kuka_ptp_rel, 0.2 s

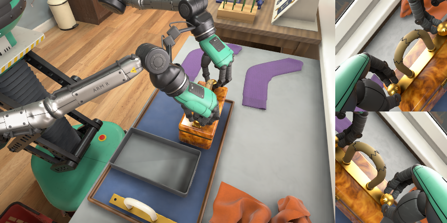R joints 62 14 -57 73 28 -69 39, 636 -16 847, 0 0 -100, 99 16 0, 17, tips 15 32 124, 24 64 125, 6 63 125, -10 42 56, -22 42 51. L joints 54 24 -38 73 43 -65 1, 651 138 846, 0 0 -100, -90 43 0, 17, tips 15 -30 124, 23 -61 124, 7 -63 125, -10 -41 57, -22 -41 51. Torso joints 245. Camera 662 -340 1270, -20 60 -78, 96 29 -3

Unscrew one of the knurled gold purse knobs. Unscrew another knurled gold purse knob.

R: PTP_REL {A1 1.25, A2 1.46, A3 1.21, A4 -3.91, A5 15.37, A6 5.55, A7 -25.36}
R: GRIP(1.5)
L: PTP_REL {A1 -0.92, A2 -3.74, A3 -0.93, A4 2.18, A5 -17.66, A6 -7.77, A7 26.74}
L: GRIP(2.2)
L: SET_thumb({thumb_x 0.6, thumb_y -4.1, thumb_z -1.1})
L: SET_index({index_x -0.5, index_y 1.6, index_z 0.0})
L: SET_middle({middle_x -0.5, middle_y 2.4, middle_z -1.0})
L: SET_ring({ring_x 0.0, ring_y -1.4, ring_z -0.3})
